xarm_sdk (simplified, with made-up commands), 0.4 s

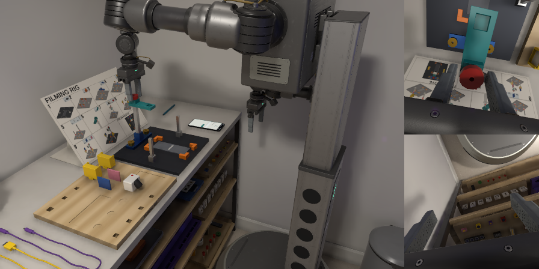R 226 -222 26, 0 0 -100, 0 100 0, 110. L 602 149 227, 0 0 -100, -6 100 0, 42. Base. Camera -258 1043 703, 46 -75 -48, -86 -51 -2
right.set_servo_cartesian([226.1, -221.8, 26.1, 180.0, 0.0, -180.0])
right.set_gripper_position(850)
left.set_servo_cartesian([602.1, 148.9, 226.7, 180.0, 0.1, -176.7])
left.set_gripper_position(327)
base.move(0.0, 0.0, 0.0)

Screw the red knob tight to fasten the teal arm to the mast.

right.set_servo_cartesian([226.1, -221.7, 26.1, 180.0, 0.0, -180.0])
left.set_servo_cartesian([602.0, 149.2, 227.2, 180.0, 0.0, -224.3])
left.set_gripper_position(180)
base.move(0.1, 0.0, 0.0)
